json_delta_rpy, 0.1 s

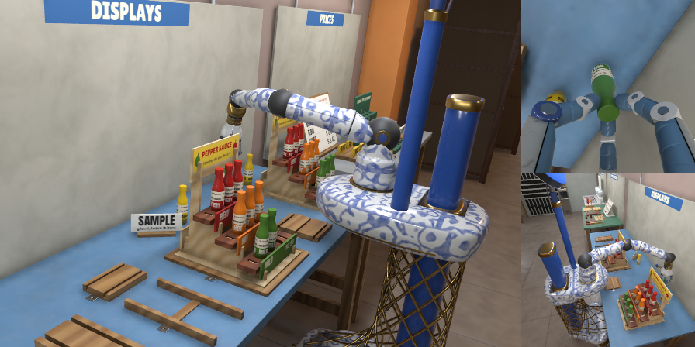R 697 -110 131, 14 0 -99, 99 1 14, 18, tips 0 -18 146, 15 8 146, -14 8 147. Base. Camera -299 1527 715, 43 -84 -32, -87 -48 9

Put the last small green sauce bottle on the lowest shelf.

{"arm": {"grip": 0.02}}
